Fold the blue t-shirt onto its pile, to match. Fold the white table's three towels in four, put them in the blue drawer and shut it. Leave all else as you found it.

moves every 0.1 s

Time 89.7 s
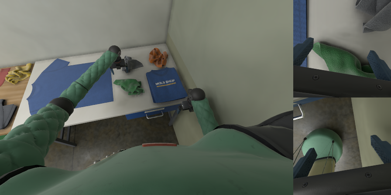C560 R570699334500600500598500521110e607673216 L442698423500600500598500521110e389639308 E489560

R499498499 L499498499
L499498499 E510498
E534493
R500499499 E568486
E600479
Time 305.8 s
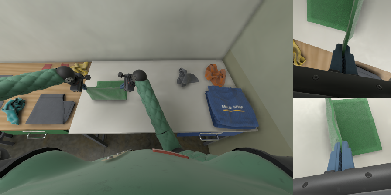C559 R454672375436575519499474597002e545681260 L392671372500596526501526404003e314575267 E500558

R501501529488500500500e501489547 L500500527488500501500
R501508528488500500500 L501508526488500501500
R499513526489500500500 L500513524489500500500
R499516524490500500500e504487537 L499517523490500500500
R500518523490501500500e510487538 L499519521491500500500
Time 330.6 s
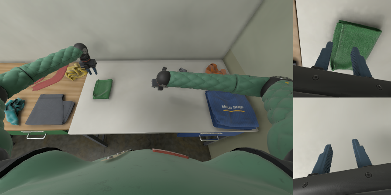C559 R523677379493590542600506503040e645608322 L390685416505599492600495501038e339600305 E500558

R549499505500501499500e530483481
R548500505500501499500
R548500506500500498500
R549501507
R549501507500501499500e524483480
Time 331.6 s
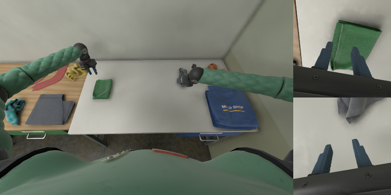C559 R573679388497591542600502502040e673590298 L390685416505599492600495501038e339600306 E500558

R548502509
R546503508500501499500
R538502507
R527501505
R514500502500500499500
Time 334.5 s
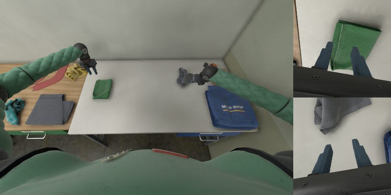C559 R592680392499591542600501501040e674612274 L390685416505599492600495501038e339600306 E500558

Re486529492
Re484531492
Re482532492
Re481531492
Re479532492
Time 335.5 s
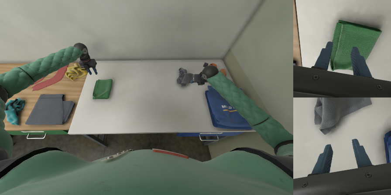C559 R592680393499591542600501501040e657641261 L390685416505599492600495501038e339600306 E500558

Re468532494
Re466532495
Re465531496
Re463530497
Re462528498
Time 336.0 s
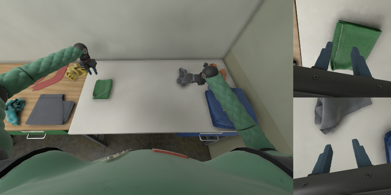C559 R592680393499591542600501501040e641657255 L390685416505599492600495501038e339600306 E500558

Re461527499
Re459526500
Re458524501
Re466518502
R501499499
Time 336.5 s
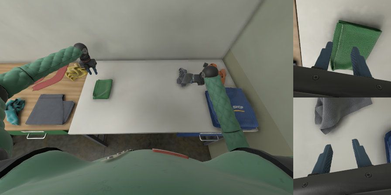C559 R592680393499591542600501501040e622669252 L390685416506599492600495501038e339600306 E500558

hold
hold
hold
hold
L502498496500503500503
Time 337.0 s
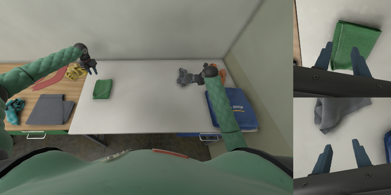C559 R592680393499591542600500501040e621670252 L390685416505599492600495501038e339600306 E500558

L503498493501507500507
L505499489501512500500
L507499486501516500505
L508500485502517500500
L508500485502517500504
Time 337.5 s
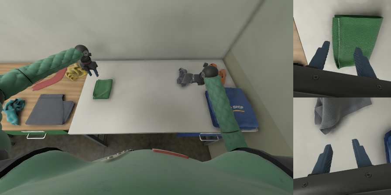C559 R592680393499591542600500501040e622670252 L392685411504600493598495479050e337600303 E500558

L507501486502517500500
L506502487501517500504
L506502487501517500500e500498501
L506502487502517500504
L506502487502517500500
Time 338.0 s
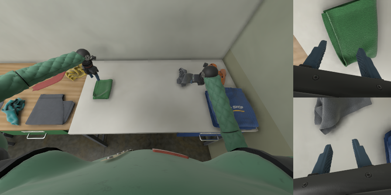C559 R592681393499591542600500501040e622670252 L395687405502600495586496450062e334598300 E500558

L505503487501516500504
L504504488501516500500
L504505489502517500505
L505505488502517500500
L504505488502517500504
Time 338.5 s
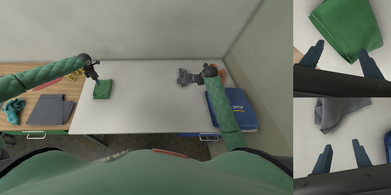C559 R592681393499591542600500501040e622670253 L397690399501600497567498426071e332598297 E500558

L504505489502517500500
L503505490501517500503
L503505490501517500500
L503506490501516500500
L503509489501516500500
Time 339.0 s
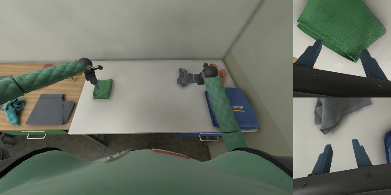C559 R592681393499591542600500501040e621670253 L399694394500600500541500409078e331598295 E500558

L502512488500517500504e502502503
L502514489500517500500
L502515490500517500500
L501516493500516500500
L499517495500514500500
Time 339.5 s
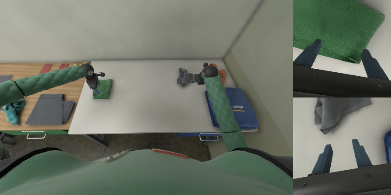C559 R592680393499591542600500501040e622670253 L399702389500600500512500401082e330599294 E500558

L491516497500508500500
L482514498
L475510499
L476503499501500500500
L484489499
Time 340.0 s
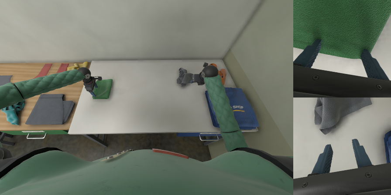C559 R592680393499591542600500501040e622670253 L390709388501600500504500400082e329599291 E500558

L493477499500499500497
L501471500500496499500
L504471499501493498497e496490500
L508472498501489496500
L513474498501486495497
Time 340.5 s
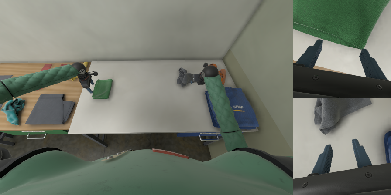C559 R592680393499591542600500501040e622670253 L389696388504600501514501401076e325593288 E500558

L518476498501485495500
L521477497502486495497
L524481496501487496500
L526483496501487496497
L528485497501488496500
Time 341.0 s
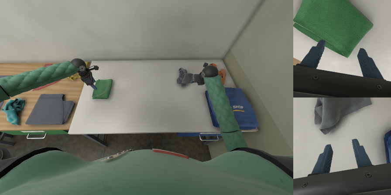C559 R592680393499591542600500501040e622670253 L400686388511599505539501408067e324592287 E500558

L526488497501490496500
L522490497501492497500
L516493497501494498500
L509495498
hold
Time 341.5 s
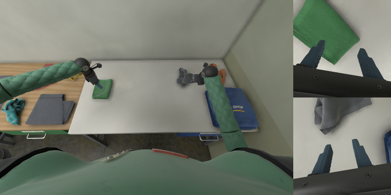C559 R592680393499591542600500501040e621670253 L410682387515599509551500414067e325594287 E500558

L501498499
hold
L503498499500500500497
L510498500500499499500
L521498500501499499500e509506513
L533498500502499498500e513509517
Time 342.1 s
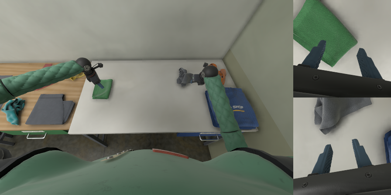C559 R592680393499591542600500501040e622670253 L414682387516598509551500414064e326595289 E500558

L543497501502498498497
L548498501502498498500
L548498501502498498500
L547497501502498497500
L547497500502498497497
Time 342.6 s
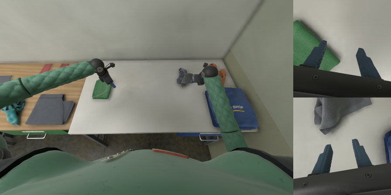C559 R592681393499591542600500501040e621670253 L437682388519597513554500416061e334603298 E500558

L547497500502498498500e524515524
L548497501502498498500
L548497502502498497500
L547498501501498497496
L546498500501498498500
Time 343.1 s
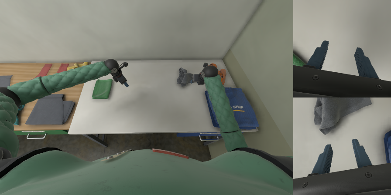C559 R592680393499591542600500501040e621670253 L461681389523596517557500418054e346611308 E500558

L547497501502498498500
L547497501502498497500
L546497501502498497496e532515520
L547497500502498497500e533514520
L546497501502499497500e534514519
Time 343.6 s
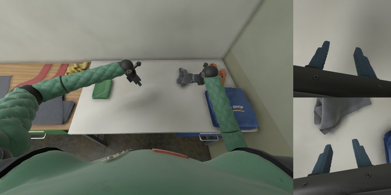C559 R592680393499591542600500501040e621670253 L486680391527594520561500420050e361619318 E500558

L546498501502499498500e536515517
L545498501502498498497e536514516
L546497500502498497500e537514516
L546497500502498497500e538513515
L545497501502498497500e539512514
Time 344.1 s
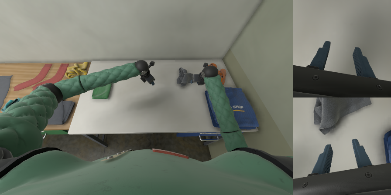C559 R592680393499591542600500501040e621670252 L510680392530592524563500422047e379626326 E500558

L544497501502498498497e538511513
L536498500502498498500e532509510
L526498500
L512498499
L503498499501500499500
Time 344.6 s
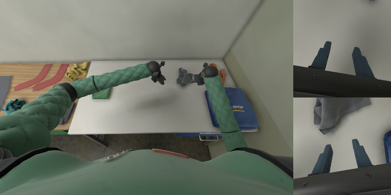C559 R591681393499591542600501501040e620670252 L527680392532591527565500424044e392630330 E500558

hold
hold
hold
L500499499
L499499499
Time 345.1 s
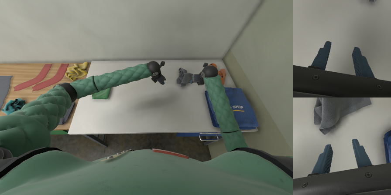C559 R592681393499591542600500501040e620670252 L527680393532590528565500424044e392630330 E500558

L498499499
hold
hold
hold
R504500504499503501500
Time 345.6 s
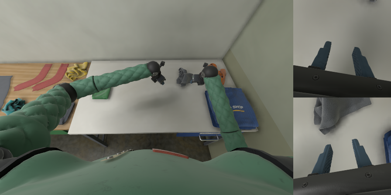C559 R592681393499591542600501501040e620670252 L527680393532590528565500424044e392630330 E500558

R510503511498505501500
R516507518497508502500 L499499499
R519510522496511503500
R521512525495512503500
R520514524495512503500
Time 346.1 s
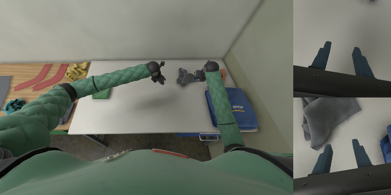C559 R601687404501594535598505483040e616669262 L526680392532590528565500424044e392630329 E500558

R520516523495513503500
R518517522495513504500
R517518522495513504500
R517519523494513503500
R517520523494513503500
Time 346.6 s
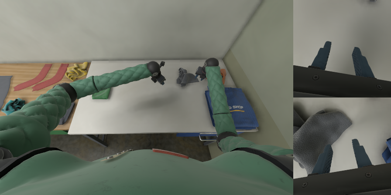C559 R611697416502597524591508460040e610668276 L526680392532590528565500424044e392630329 E500558

R515521522495513503500
R511525517495513503500
R508526512495511503500
R504523505498507502500
R501517501
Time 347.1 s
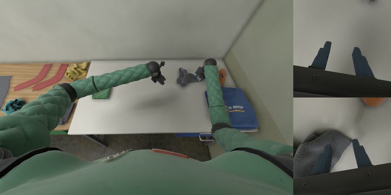C559 R616711423500599517582509443040e605665287 L526680392532590528565500424044e391630329 E500558

R499509498
R499501499
hold
hold
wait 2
R499497499
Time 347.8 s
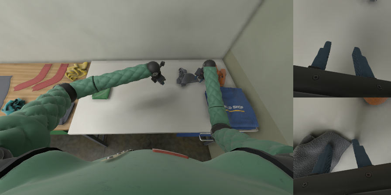C559 R616713423501599517582509443040e604665287 L526680392532590528565500424044e391630329 E500558

hold
hold
hold
hold
R499500500
hold
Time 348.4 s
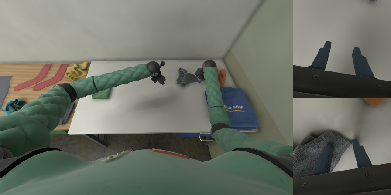C559 R616713424501599517582509443040e604665287 L526680392532590528565500424044e391630329 E500558

R499500499
R499500499500500500497
R499501499500500500508
R499501500
hold
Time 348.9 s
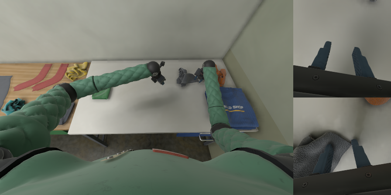C559 R616714424501599517582509443038e604665288 L526680392532590528565500424044e391630329 E500558

R499500500500500500494
R498501500
R497500500500500500490
R497500500500500500494
R497500501500500500490
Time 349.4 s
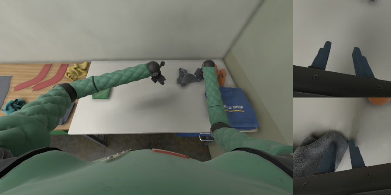C559 R615714425501599517582509443019e603665289 L527680392532590528565500424044e392630329 E500558

R497500501500500500494
R496500500500500500497
R496501500
R496501500500500500490
R497500500
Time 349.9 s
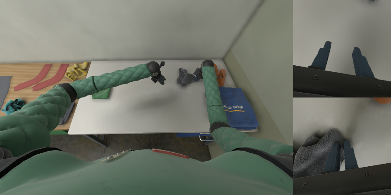C559 R614714426501599517582509443010e603665289 L527680392532590528565500424044e392630329 E500558

R497500500500500500496
R496501501
R496501501
R496500501
hold
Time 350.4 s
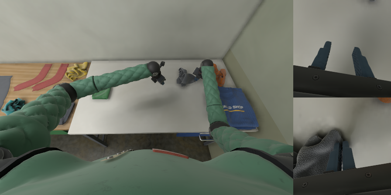C559 R613714426500599517582509444005e602665290 L527680392532590528565500424044e392630329 E500558

hold
hold
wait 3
R496493499 L494498496501499499500
R494484499 L489498492501498498500
R492472499500500499500 L482497487502496498500
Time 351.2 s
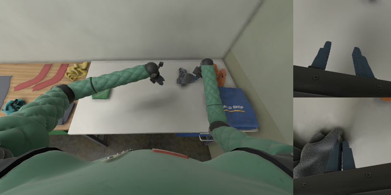C559 R611710426500599517582509443004e601665290 L524680390533590529566500425044e389631327 E500558

R490463499 L478496483503495497500
R487460499500501500500 L478496481504495496500
R486461499501502501500 L481496482505495496500
R484462498503505501500 L482496483505495496500
R483464496504507502500 L483496483505495496500
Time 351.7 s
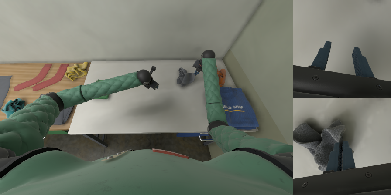C559 R605691426501598520579511440004e601665291 L514678382536585539573501432044e377634317 E500558

R480465494505508503500 L483496483505495496500
R480465492505508503500 L483496483505495496500
R478467490505507502500 L485495484506495495500e483504481
R478467489505507502500 L485496484506495496500
R477469488505507503500 L486496484505495496500
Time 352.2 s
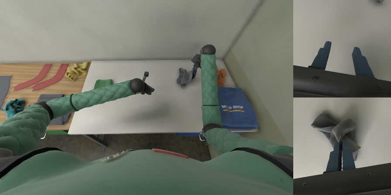C559 R594674422499596529569521431004e593669289 L506676373538578551579502439044e367637305 E500558

R477471487504507503500 L488496485505495496500
R477471486504508502500 L489496485505495496500
R477471486505508502500 L490496486505496496500
R476471485505507503500 L491496486505496496500
R475473485505507503500 L493496486505495497500
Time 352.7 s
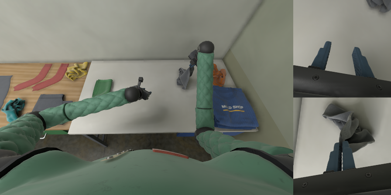C559 R582659415499593537559531425004e584672286 L501675367538570560584501446044e361641293 E500558

R475473486505508502500 L495496486505495496500
R475473486505508502500 L498496486506495496500
R475473487505507504500 L499496486506495497500
R473474487505507505500 L500496485505495498500
R473474486506507505500e476502500 L501496486505496498500e502508488
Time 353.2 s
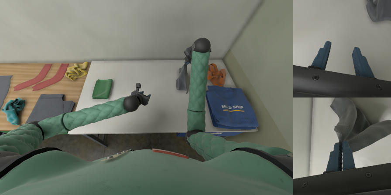C559 R568645408499589546545541421004e571675284 L499673360536562570589500454044e361647283 E500558

R473475486506507505500e477502499 L501496487505496498500
R473476486506507505500 L501496487505496498500
R473476486505507505500 L501496487505496498500
R472476486505507505500 L502496487505495498500
R472476486506507505500 L502496487505495498500
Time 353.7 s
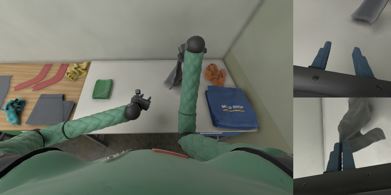C559 R553633401498584555531553421004e558676282 L500671353533554578592501461044e362652275 E500558

R472477485506507505500 L503496487505496498500
R472478485506507505500 L503496488505496499500
R471479485505507505500e474499495 L504496489505496499500
R471480484505507505500e485500496 L505497488505496498500
R471480484506507505500e495500497 L506496489505496498500
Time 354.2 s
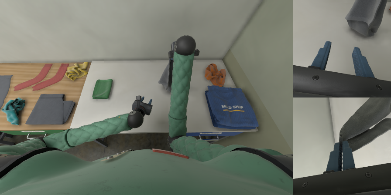C559 R538622393498578563516563424004e545676279 L502670348528546584595501468044e366658267 E500558

R471481484506507505500e497501498 L507497489505496498500
R470481485505506505500e496500499 L507496489505496498500
R471483485505506505500e499499501 L507497489504496498500
R476485487504505504500e500499501 L507497492504496499500
R483490490503504503500e504500503 L506498494503497499500
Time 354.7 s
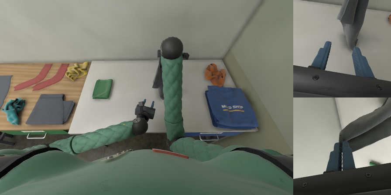C558 R523614387500572570502570428004e544677278 L505669344524538589597500474044e372663260 E500558

R492494495e505500504 L504498496
Re503500503
hold
hold
hold
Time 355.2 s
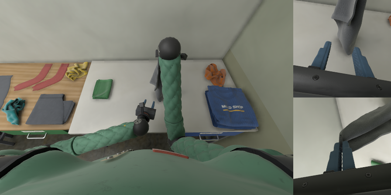C559 R521613386500571570501570429004e545676278 L505669343523538590597500475044e373664259 E500558

hold
R502499498
L502498499
R502499498
R502499498
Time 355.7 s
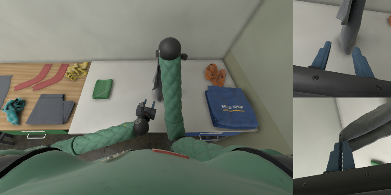C559 R522613386500571570501570429004e545677278 L505668343523538590597500475044e374664259 E500558

hold
hold
hold
hold
hold
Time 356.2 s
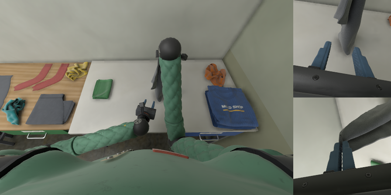C559 R522614386500571570501570429004e545677278 L505668343523538590597500475044e373664259 E500558

hold
hold
hold
hold
hold
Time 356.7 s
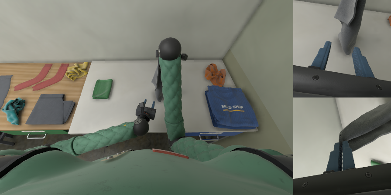C559 R522614386500571570501570429004e545677278 L505668343523538590597500475044e373664259 E500558

hold
hold
hold
hold
hold
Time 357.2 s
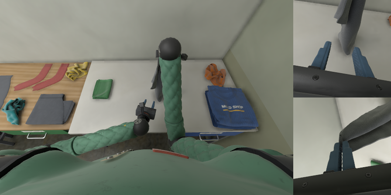C559 R522614386500571570501570429004e545677278 L505668343523538590597500475044e374664259 E500558

hold
hold
hold
hold
hold
